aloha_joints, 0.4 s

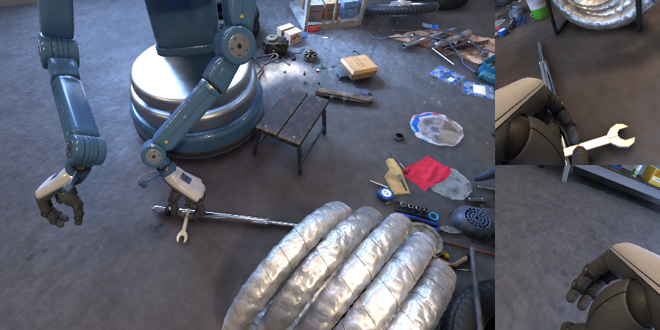R joints 8 21 -23 85 -15 -94 127, 630 -419 183, 25 -5 -97, -21 -98 0, 28, tips 22 41 177, 34 92 178, 9 91 178, -14 57 93, -31 56 85. L joints 27 -7 -77 44 -5 -76 154, 592 -77 30, 25 -19 -95, -28 -95 11, 0, tips 25 -49 155, 26 -76 158, 10 -64 89, -14 -61 79, -31 -60 72. Torso joints 23. Camera 1190 78 1002, -64 8 -77, 15 99 -3
[0.463, -0.122, -1.337, 0.770, -0.095, -1.322, 2.685, 0.00, 0.025, -0.049, 0.155, 0.026, -0.076, 0.158, 0.010, -0.064, 0.089, -0.014, -0.061, 0.079, -0.031, -0.060, 0.072, 0.143, 0.375, -0.408, 1.487, -0.270, -1.638, 2.224, 0.21, 0.022, 0.041, 0.177, 0.034, 0.092, 0.178, 0.009, 0.091, 0.178, -0.014, 0.057, 0.093, -0.031, 0.056, 0.085, 0.023]

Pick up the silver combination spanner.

[0.478, -0.137, -1.370, 0.719, -0.062, -1.287, 2.700, 0.00, 0.027, -0.062, 0.149, 0.028, -0.066, 0.152, 0.010, -0.064, 0.089, -0.015, -0.061, 0.079, -0.031, -0.059, 0.073, 0.144, 0.374, -0.408, 1.486, -0.270, -1.638, 2.224, 0.21, 0.022, 0.041, 0.177, 0.034, 0.091, 0.178, 0.010, 0.092, 0.178, -0.014, 0.057, 0.094, -0.030, 0.055, 0.085, 0.023]
